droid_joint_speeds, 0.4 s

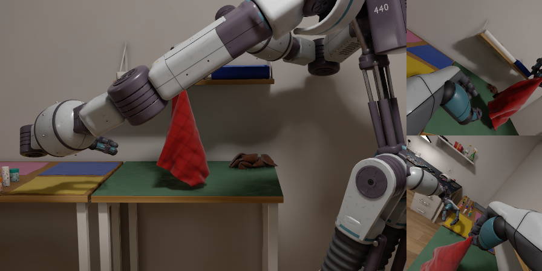R joints 76 33 -69 125 36 -72 47, 601 92 1105, 22 13 -97, 76 60 25, 0, tips 19 51 153, 30 63 155, 6 60 154. L joints 59 39 -49 44 136 -87 -28, 701 296 904, -57 -76 -31, -80 60 0, 35, tips 21 -30 153, 30 -85 155, 6 -86 155. Torso joints 541. Base. Camera -784 1398 1202, 69 -71 -14, -72 -70 -1

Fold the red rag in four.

[0.07, 0.26, 0.04, 0.20, 0.16, 0.08, -0.17, 1.00, 0.000, 0.000, 0.000, 0.000, 0.000, 0.000, 0.000, 0.000, 0.000, 0.00, 0.00, 0.00, 0.01, 0.00, 0.00, 0.00, 0.71, 0.000, 0.000, 0.000, 0.000, 0.000, 0.000, 0.000, 0.000, 0.000, -0.001, 0.000, 0.000, 0.000]
